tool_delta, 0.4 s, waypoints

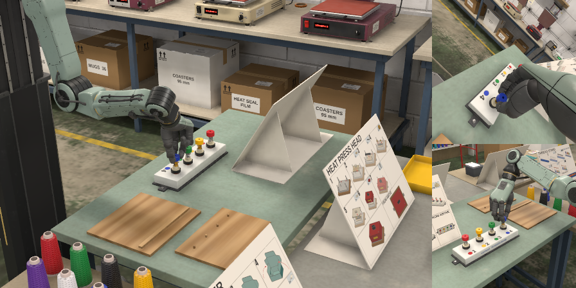R -143 890 1767, 0 100 0, 33 0 94, 20, tips 20 37 148, 31 76 150, 8 75 150, -14 49 77. Base. Camera 988, -1 43 90, 100 2 0

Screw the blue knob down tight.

R502500500500500573484t501510498i499495499m500494497r500500496 B500500500
